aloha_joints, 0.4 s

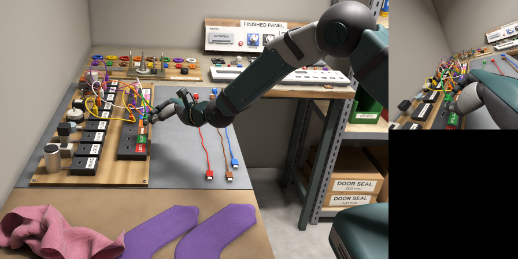R joints -45 50 92 -29 73, 560 558 102, 6 88 -48, 100 -8 -2, 4, tips 15 33 124, 16 61 126, 7 45 63. Torso joints 626. Base. Camera -387 524 608, 87 -9 -49, -7 -100 6
[-0.791, 0.875, 1.604, -0.500, 1.274, 0.04, 0.015, 0.033, 0.124, 0.016, 0.061, 0.126, 0.007, 0.045, 0.063, 0.626, 0.000, 0.000, 0.000]

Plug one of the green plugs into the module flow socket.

[-0.822, 1.014, 1.459, -0.539, 1.259, 0.00, 0.016, 0.045, 0.120, 0.017, 0.047, 0.121, 0.007, 0.045, 0.063, 0.626, 0.000, 0.000, 0.000]
